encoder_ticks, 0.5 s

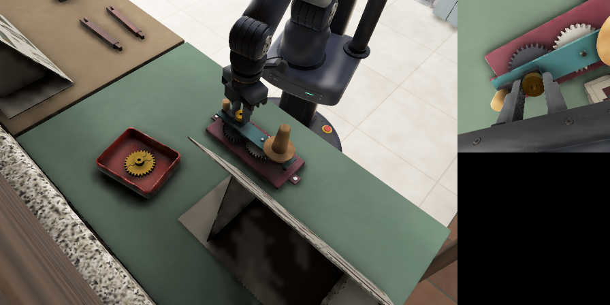R joints 1 27 90 0 62 23, 484 -10 85, 0 0 -100, 42 91 0, 27. Torso joints 417. Base. Camera 1043 221 761, -53 -24 -81, -48 87 6
2064,2359,3077,2049,2757,2312,27,417,0,0,2048

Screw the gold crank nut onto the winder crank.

2065,2361,3075,2051,2761,2983,0,417,0,0,2048
